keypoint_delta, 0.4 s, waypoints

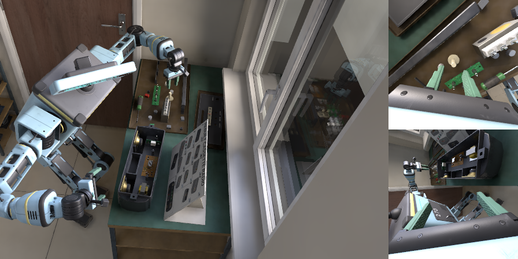R -227 1229 752, 26 52 81, 17 80 -57, 108. L 43 1341 1516, -1 100 -1, -78 -1 -63, 44. Base. Camera 1461, 10 75 66, 99 -13 0

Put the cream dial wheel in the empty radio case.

R500500500 L500522505502501500502500501 B500500500
